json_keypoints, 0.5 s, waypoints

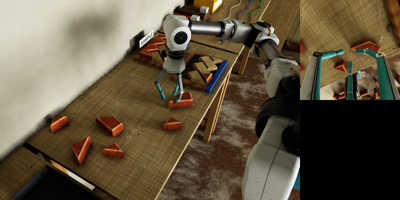R 483 -232 81, -1 5 -100, -83 -56 -2, 46, tips 0 -29 200, 26 15 200, -25 15 199. Base. Camera 110 427 774, 43 -59 -69, -81 -59 0
{"arm": {"points": [483.9, -238.5, 200.7, 510.1, -213.6, 81.6, 455.8, -250.6, 80.1], "thumb": [0.0, -29.1, 199.7], "index": [25.9, 14.8, 200.0], "middle": [-24.7, 14.8, 199.1]}, "base": [0.0, 0.0, 0.000]}

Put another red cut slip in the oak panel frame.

{"arm": {"points": [513.4, -30.6, 201.8, 545.1, -21.9, 81.8, 480.8, -35.0, 81.8], "thumb": [0.0, -29.2, 199.6], "index": [25.8, 14.9, 200.1], "middle": [-24.8, 15.0, 199.1]}, "base": [0.0, -0.1, 0.000]}
